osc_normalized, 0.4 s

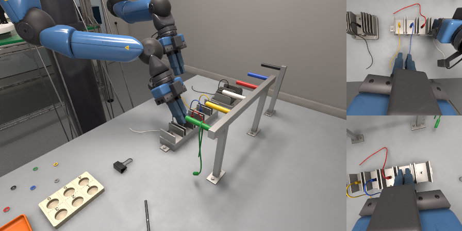R 502 9 66, 55 -2 -83, -4 -100 0, 8. L 380 152 148, 45 -9 -89, -21 -98 0, 12. Base. Camera 799 -399 424, -52 64 -56, 78 63 -1

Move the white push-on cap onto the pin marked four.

[0.007, 0.000, -0.051, 0.008, 0.074, -0.001, 1.00, -0.001, -0.002, 0.000, 0.000, 0.000, 0.000, 0.76, 0.000, 0.000, 0.000]
